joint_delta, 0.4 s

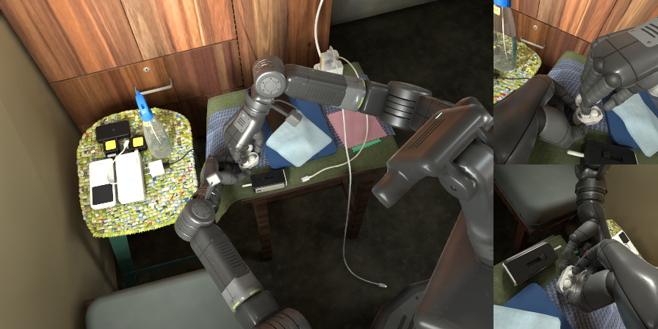R joints 83 24 -39 74 68 -85 -37, 681 -133 570, -6 -9 -99, 37 92 -10, 15, tips 15 26 125, 15 69 125, 6 43 74, -10 40 66, -22 39 60. L joints 75 0 -33 52 78 -57 7, 692 -106 543, -39 -76 -53, -90 42 5, 12, tips 14 -29 124, 15 -66 125, 6 -45 62, -10 -43 56, -22 -42 51. Torso joints 22. Camera 289 363 1633, 31 -38 -87, -85 -52 -8

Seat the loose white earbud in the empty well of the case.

R516504505507506479511499t500500500i500500500m500500499l500500500 L500500500500500500501488t501491498i501508498m500500500r500501500l500500500
